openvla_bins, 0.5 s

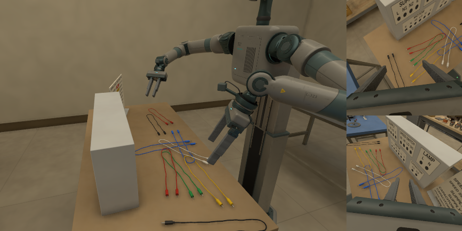R -142 -132 1261, -26 90 -36, -94 -14 31, 34. L 132 110 681, -44 79 43, 18 -39 90, 128. Base. Camera 646, 1 -92 -40

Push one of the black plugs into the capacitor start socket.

145 197 150 151 70 100 68 128 128 128 128 128 128 255 128 128 128
